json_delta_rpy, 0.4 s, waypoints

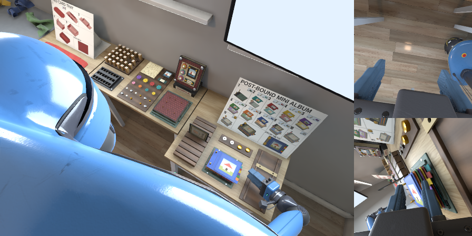R 408 -186 79, 39 82 -42, -30 -32 -90, 30. L 258 698 200, 0 0 -100, 0 -100 0, 94. Base. Camera 84 36 938, 40 25 -88, 54 -84 0

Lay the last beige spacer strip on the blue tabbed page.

{"right": {"position": {"x": 28.2, "y": -22.9, "z": -8.7}, "rotation": {"roll": -14.2, "pitch": 14.3, "yaw": -17.1}}, "left": {"position": {"x": 0.1, "y": -0.4, "z": 0.2}}, "base": {"forward": 0.1, "left": 0.0, "turn_left": 0.0}}
